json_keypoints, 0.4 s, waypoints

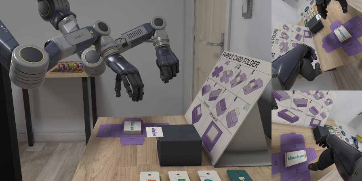R 483 70 138, 2 -1 -100, 97 -26 2, 76, tips 15 1 125, 21 92 126, 4 92 125, -12 93 122, -28 94 107. L 541 283 143, 4 13 -99, -55 83 8, 3, tips 18 -33 106, 18 -60 108, 6 -44 74, -10 -40 66, -21 -39 60. Base. Camera 888 -763 363, -40 89 -22, 91 41 -2
{"right": {"points": [481.1, 71.3, 257.9, 436.9, 82.4, 137.1, 529.3, 57.7, 138.9], "thumb": [14.9, 1.2, 124.7], "index": [21.1, 91.8, 125.7], "middle": [4.2, 91.9, 125.4], "ring": [-12.4, 92.6, 121.7], "little": [-27.7, 94.2, 107.4]}, "left": {"points": [536.5, 267.5, 262.2, 535.0, 292.4, 144.2, 547.9, 272.9, 142.3], "thumb": [17.7, -33.4, 106.2], "index": [18.0, -60.1, 107.9], "middle": [6.3, -43.5, 73.9], "ring": [-9.9, -40.4, 66.4], "little": [-21.4, -39.0, 60.0]}, "base": [0.0, 0.0, 0.000]}

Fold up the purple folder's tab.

{"right": {"points": [481.0, 70.7, 257.9, 436.8, 81.9, 137.1, 529.2, 57.2, 138.9], "thumb": [14.7, 1.4, 124.7], "index": [21.1, 91.9, 125.6], "middle": [4.3, 92.1, 125.4], "ring": [-12.4, 92.8, 121.7], "little": [-27.6, 94.1, 107.4]}, "left": {"points": [536.2, 267.0, 262.3, 534.8, 292.0, 144.3, 547.8, 272.4, 142.4], "thumb": [17.7, -33.6, 106.0], "index": [17.7, -60.3, 108.0], "middle": [6.2, -43.4, 73.2], "ring": [-9.9, -40.4, 66.5], "little": [-21.1, -39.1, 60.1]}, "base": [-3.3, 25.5, -0.061]}
